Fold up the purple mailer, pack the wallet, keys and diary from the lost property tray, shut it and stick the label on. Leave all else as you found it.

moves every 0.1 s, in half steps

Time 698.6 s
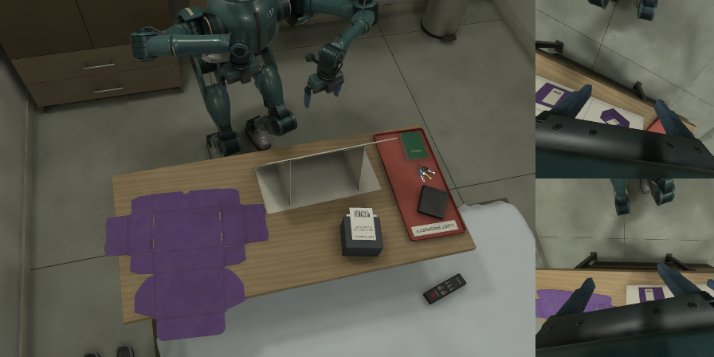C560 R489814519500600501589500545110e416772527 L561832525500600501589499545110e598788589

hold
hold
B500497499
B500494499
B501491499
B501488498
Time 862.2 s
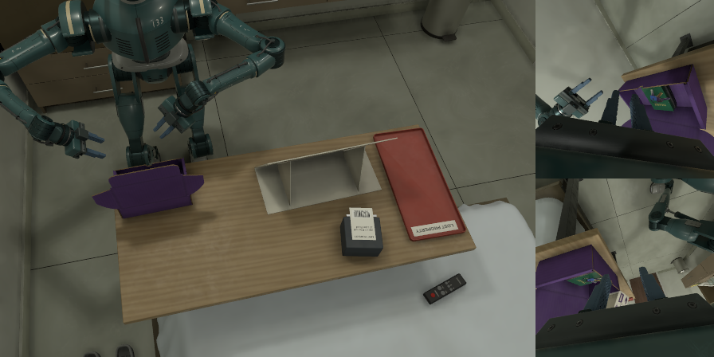C560 R375840476561577518479494598050e286798517 L422829485436575484568546443020e515791541

R500468500e500468500 L500468500e500466500
R500468500e498468501 L500468500e500468500
R500468500e500468500 L500468500e500468500
R500470500e500470500 L500470500e500470500
R500472500e500470500 L500470500e500470500
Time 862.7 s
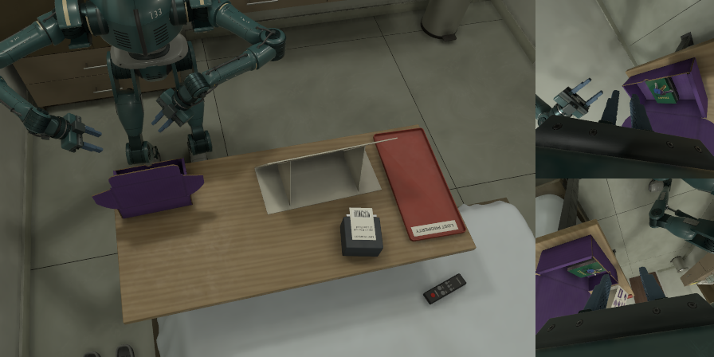C560 R375831476561577518479494598050e286789517 L422820485436575484568546443020e515782541

R500472500e500470500 L500470500e500470500
R500470500e500470500 L500470500e500470500
R500470500e500470500 L500472500e500472500
R500472500e500472500 L500474500e499472498
R500482500e500472500 L500480500e500472497
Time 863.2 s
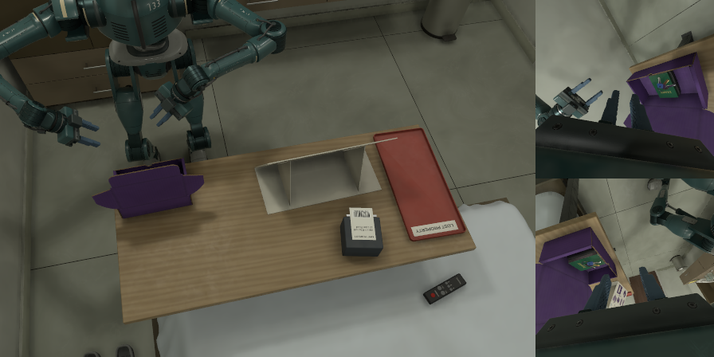C560 R374823476561577518479494598050e286781517 L422812485436575484568546443020e515774541

hold
R502500499499500498500
R500500500
hold
hold
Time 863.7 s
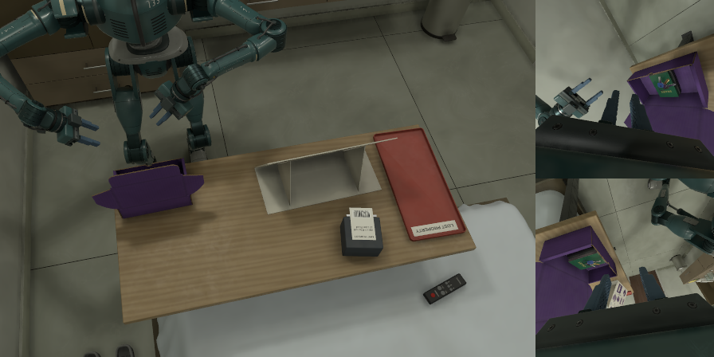C560 R375823476562576518479494598050e286779517 L422812485436575484568546443020e515772541

B502499500
B510494501
B522486502
B533478504
B538474504
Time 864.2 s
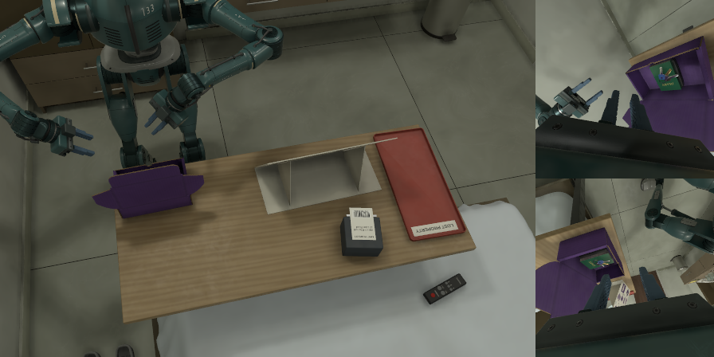C560 R371823464562577518478494597050e282779507 L418812473436575483569546443020e512772532

B537475504
B530480503
B518488502
hold
hold
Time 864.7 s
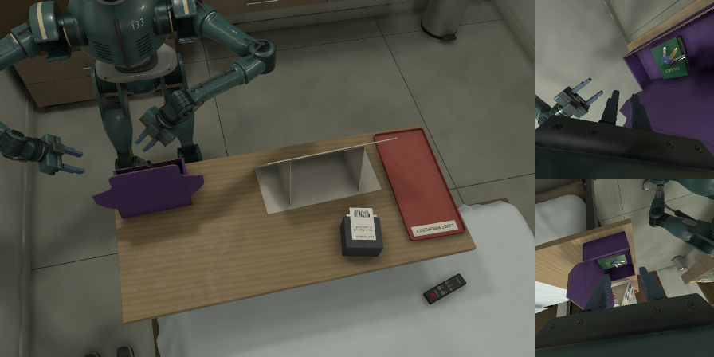C560 R367823451562576519477494597050e277779491 L414812461436575483569546444020e506772518

R510494487500500497490 L504502482483524491487 B500500500
R517492467501500494500 L506506455470548480500
R521494459501500494500 L499488443469552479500
R522490463501500494500 L497460447470546480500
R522488466499500496500 L496430448472540483500
